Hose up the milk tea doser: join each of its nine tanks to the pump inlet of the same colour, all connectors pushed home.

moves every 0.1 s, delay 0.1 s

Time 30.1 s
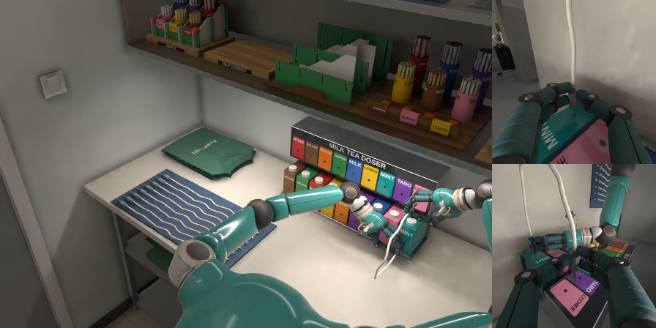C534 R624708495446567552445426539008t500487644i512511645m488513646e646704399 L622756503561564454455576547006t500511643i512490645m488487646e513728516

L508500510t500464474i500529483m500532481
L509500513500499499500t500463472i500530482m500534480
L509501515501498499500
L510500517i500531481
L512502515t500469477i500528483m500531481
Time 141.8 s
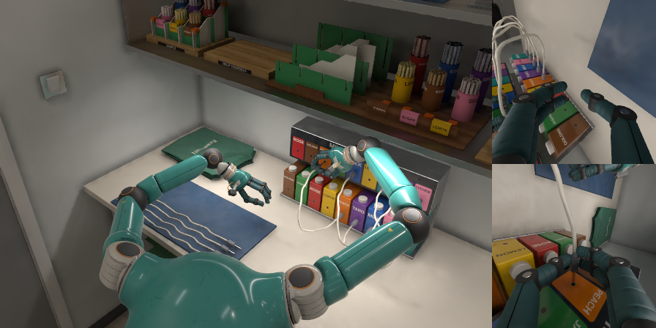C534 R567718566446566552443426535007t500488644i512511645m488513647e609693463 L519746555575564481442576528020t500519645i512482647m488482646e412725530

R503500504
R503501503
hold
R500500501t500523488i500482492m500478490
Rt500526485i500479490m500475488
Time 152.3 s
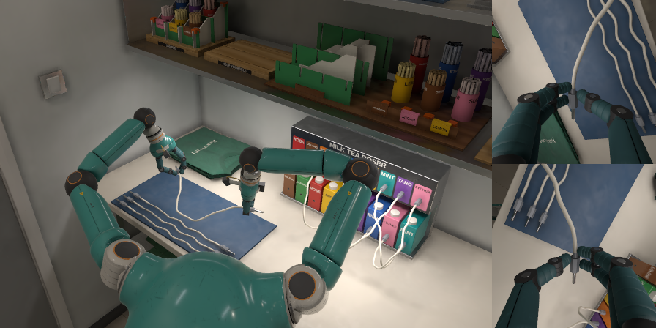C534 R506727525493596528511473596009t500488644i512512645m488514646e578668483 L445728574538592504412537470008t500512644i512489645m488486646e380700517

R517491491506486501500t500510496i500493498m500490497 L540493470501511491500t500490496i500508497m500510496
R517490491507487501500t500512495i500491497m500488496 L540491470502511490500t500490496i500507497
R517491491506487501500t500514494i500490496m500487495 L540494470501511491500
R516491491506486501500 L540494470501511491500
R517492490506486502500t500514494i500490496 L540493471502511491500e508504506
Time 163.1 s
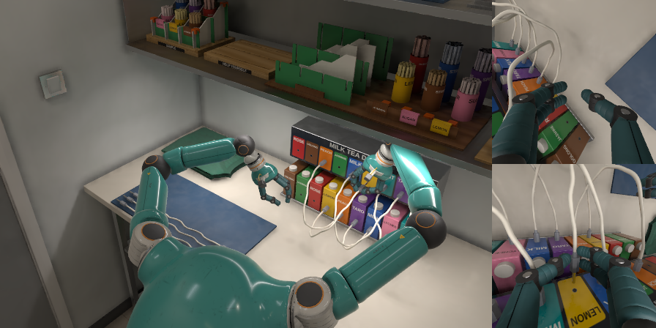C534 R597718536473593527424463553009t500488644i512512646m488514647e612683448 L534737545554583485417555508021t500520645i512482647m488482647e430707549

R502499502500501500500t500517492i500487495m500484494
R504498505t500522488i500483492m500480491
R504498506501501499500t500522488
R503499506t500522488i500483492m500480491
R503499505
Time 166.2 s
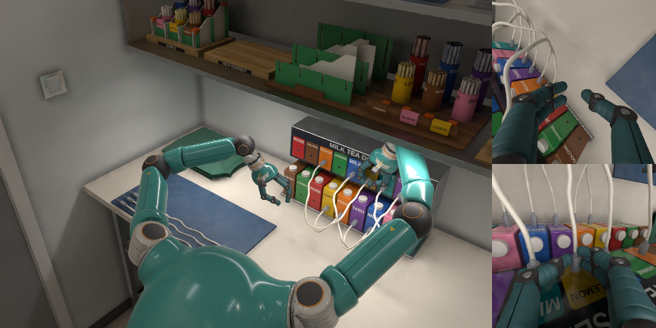C534 R605718545474593528424463554008t500489643i512512646m488515647e607684458 L534737545554583485417555508021t500520645i512482647m488482647e430707549

R499500498t500491503i500507501 L499500500
R494498492t500494501i500504500e504495489 L496500503500498501500
R488496484501500501500t500499500i500501500e510495479 L493499506500497502500
R485492480505500506500e515498470 L488497509500497503500
R485488479509500510500 L485496511500496504500
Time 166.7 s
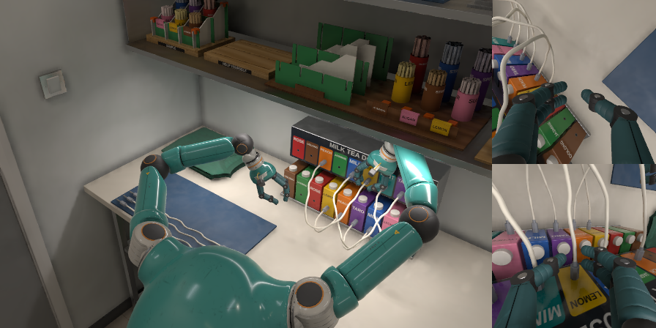C534 R601716540473592529425461553022t500480646i512518646m488518647e609683453 L532737547553584486416554505021t500520645i512482647m488482647e429706549

R486487480511500513500 L483496513500495504500
R485487482511500514500 L482496514500495504500
R476488480509503513500m500499500 L481496515500494505500e490491497
R465489477507507512500 L481496516500494505500e492490497
R457492475503510509500 L481496515500494505500
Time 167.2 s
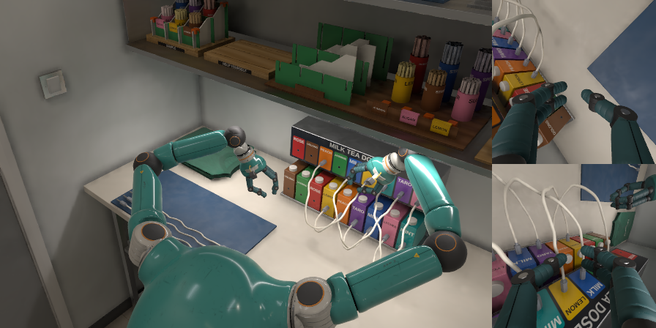C534 R589709529455576546439436546021t500481646i512518646m488518647e618686433 L522734554547588491412547497021t500520645i512482647m488482647e424703547

R453497475499512506500 L481497515500495505500
R450499477495513503500 L481496516501495505500
R451501479492514501500 L481496515501494505500
R454502483491515500500 L481496515500494504500
R460504486491516500500e492483512 L481496515500494504500
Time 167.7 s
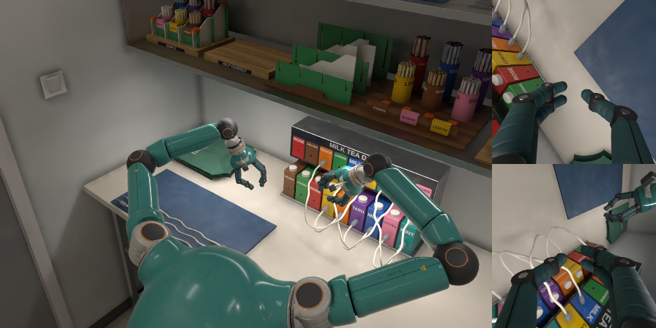C534 R564708517462576553457435563020t500481646i512518646m488518647e618683421 L511732563539592496409538487021t500520645i512482647m488482647e419700546

R467504490491516500500e490481516 L482497515500495505500
R471504492490516500500e488481521 L482497515500495505500
R475505495490516500500e487481522 L481496516500494505500
R478505497491517500500 L481496516500494505500
R481504498491517501500 L482496515500494505500
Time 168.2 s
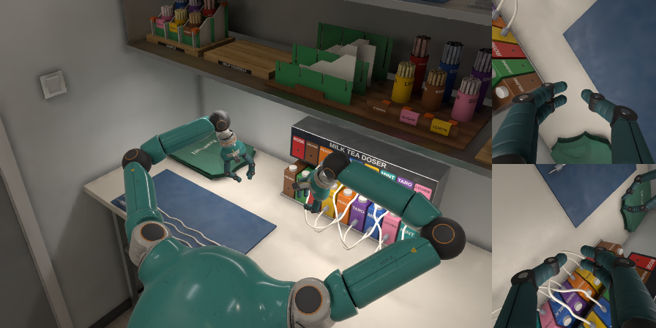C534 R547710512479585547479449583020t500481646i512518646m488518647e613673430 L500730571531595500407530477021t500520645i512482647m488482647e416698545

R483505499491516501500e486489525 L482497514500495505500
R485506500491516500500e486492527 L481496515501495505500
R486506501491517500500e484492526 L481496516501494505500
R487506502492517501500e484493524 L481496515500494504500
R488506502492517501500e485497525 L481496515500494504500
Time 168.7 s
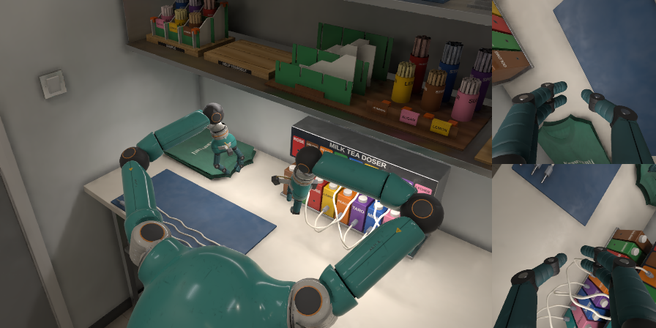C534 R539713511492593537507463593020t500481646i512518646m488518647e604667444 L490728580522597503408522468021t500520645i512482647m488482647e415696544

R490505503492516500500e484497524 L481496515500494505500
R491506504491516500500 L482497515500495505500
R491506504492517501500 L482497515500495505500
R491506504492517500500 L482497515500494505500
R491506504492516500500 L482496515501494505500e502493499
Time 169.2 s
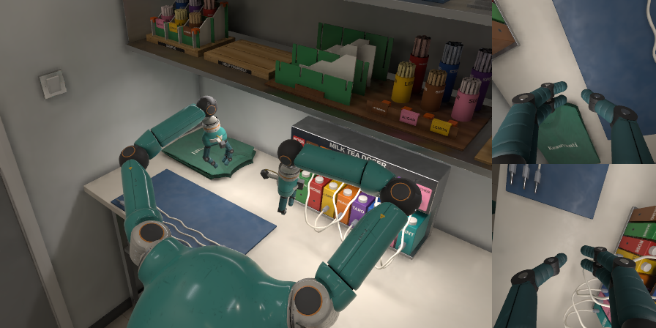C534 R533717513501597523537478590020t500481646i512518646m488518647e595664456 L479726588513599505410514458021t500520645i512482647m488482647e415694543

R491506504492516500500 L481496515501495505500
R492506504492517501500 L481496515500495504500
R492506504493517501500 L482497515500494504500
R492507504493517500500 L482497516500494505500
R492506504493516500500 L482496515500495505500
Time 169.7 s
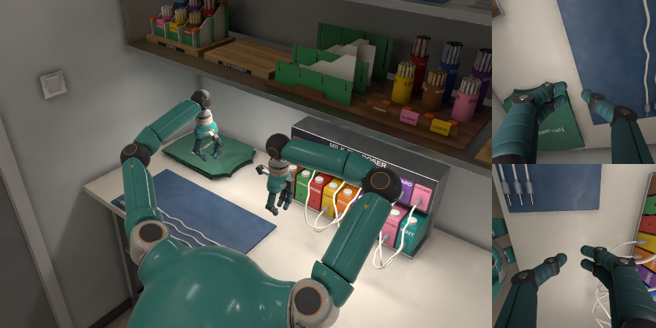C534 R529720514505600507565491576020t500481646i512518646m488518647e586663464 L469724597504600506415507448021t500520645i512482647m488482647e416692543

R493505503494513501500 L485497512501495504500
R495504502495511500500 L488498510501496503500
R496503502496508500500e491498505 L491498508500498503500
R497502502498506500500 L494499505500498502500
R498501500499503500500 L497500502
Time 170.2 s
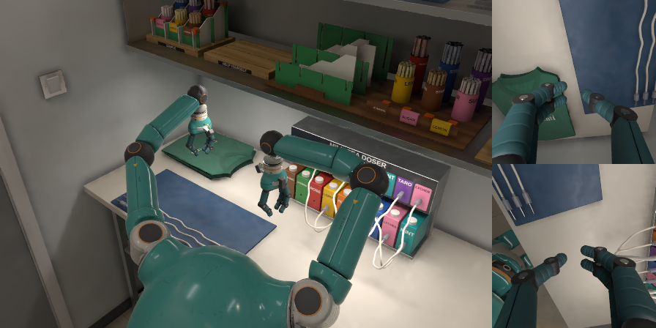C534 R526723516505600495579498561020t500481646i512518646m488518647e580663469 L461723602497600506418501442021t500520645i512482647m488482647e419691544

hold
hold
hold
B499502505
B495506518
B490512536
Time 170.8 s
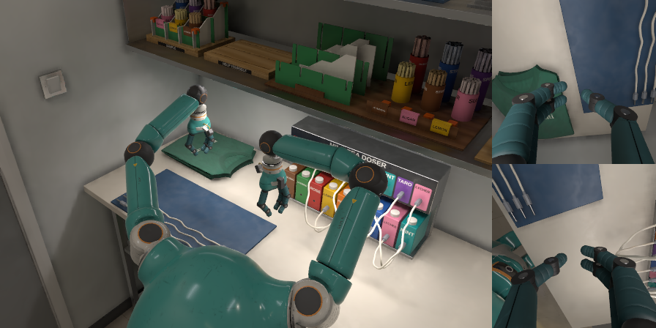C534 R525723516505600495580499560020t500481646i512518646m488518647e578663470 L460723603497600506419501441021t500520645i512482647m488482647e418691543

B485518551
B483521558
R498500500 B483520557
L501499500 B486517549
B490512535
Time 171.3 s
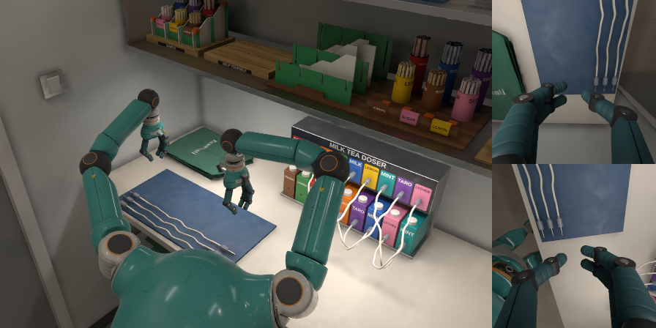C534 R495723519506600496568499574020t500481646i512518646m488518647e556663484 L415723592496600506431501427021t500520645i512482647m488482647e386691526

B496506517
hold
hold
hold
hold
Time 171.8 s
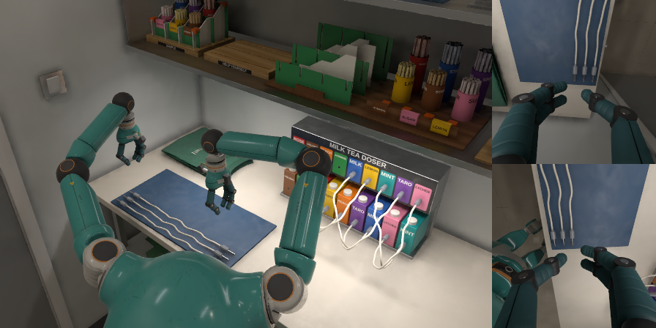C534 R485723519506600496563499578020t500481646i512518646m488518647e548663488 L401723587495600505436501423021t500520645i512482647m488482647e375691519

hold
hold
hold
R500509500 L500509500
R500518499 L500518501
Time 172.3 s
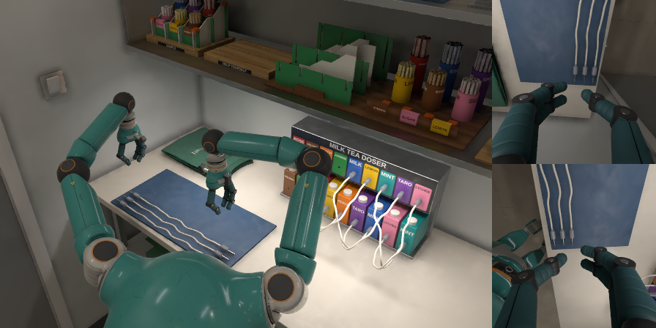C534 R485723519506600496563499578020t500481646i512518646m488518647e548663488 L400723587495600505436501423021t500520645i512482647m488482647e375691519

R500528499 L500528502
R500535500 L501535502
R500541500 L501541501
R500542500500500501500e500514509 L501543501
R500535500 L500536501
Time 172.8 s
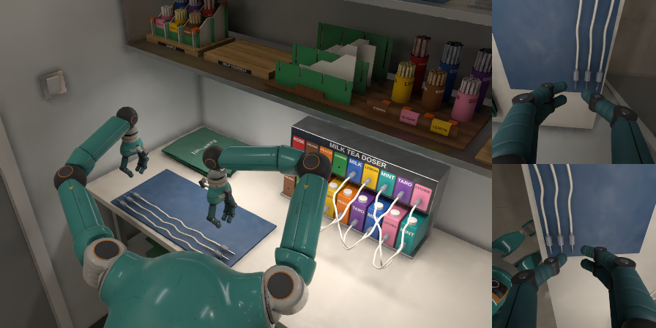C534 R485739519507600496563499578020t500481646i512518646m488518647e549670492 L401739587495600505436501423021t500520645i512482647m488482647e371698519

R500527499 L499527500
R500519499 L500518499
R500511500 L500511500
R500506500 L500506500
R500504500 L500503500
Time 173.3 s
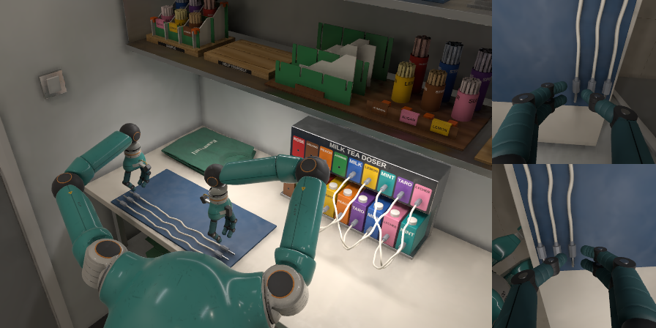C534 R485753519506600496563499578020t500481646i512518646m488518647e549675495 L401753587495600505436501423021t500520645i512482647m488482647e368703518

hold
L500501500
hold
hold
R500506500 L500509500e498499498
R500513500 L499517500500499500500
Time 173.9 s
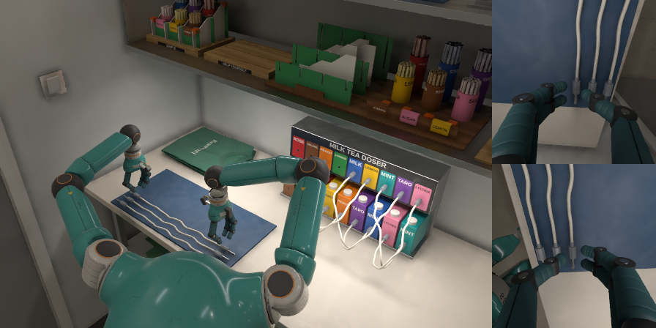C534 R485754519506600496563499578020t500481646i512518646m488518647e549675496 L401754587496600505436501423021t500520645i512482647m488482647e368704518

R500515500 L499517500
R499513500 L499513500
R500511500 L500510500
R500510500 L500510500
R501510501 L501510501
